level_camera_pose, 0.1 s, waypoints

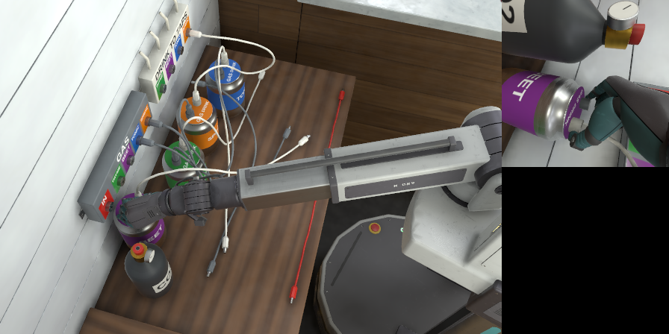R -300 1207 564, -53 61 59, -74 0 -67, 41, tips 15 5 122, 16 89 122, 6 35 84, -8 31 76, -18 32 68. Base. Camera 2155, 0 87 49, 100 0 0
R425802391447561559426500433041t500500500i500500500m500500500r500500500l500500500 B500500500

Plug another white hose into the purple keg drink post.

R425801391447561559426500433026t503547487i504452492m500498496r500499496l502499496
